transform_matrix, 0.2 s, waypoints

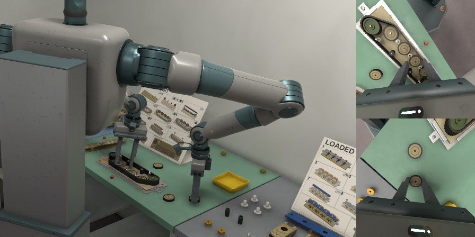R 361 -333 817, 0 1 -100, 98 19 0, 43. L 459 2 841, -7 13 -99, -51 85 14, 50. Base. Camera -1062 -639 1658, 90 25 -35, 30 -95 8
right matrix: -0.187 0.982 -0.001 0.361 0.982 0.187 0.006 -0.333 0.006 0.000 -1.000 0.817; gripper: 0.043
left matrix: -0.858 -0.509 -0.072 0.459 -0.514 0.849 0.125 0.002 -0.003 0.145 -0.990 0.841; gripper: 0.050
base: 0.000 0.000 0.000

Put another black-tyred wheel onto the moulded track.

right matrix: -0.187 0.982 -0.001 0.362 0.982 0.187 0.006 -0.332 0.006 0.001 -1.000 0.852; gripper: 0.033
left matrix: -0.858 -0.509 -0.072 0.465 -0.514 0.849 0.122 0.005 -0.001 0.141 -0.990 0.873
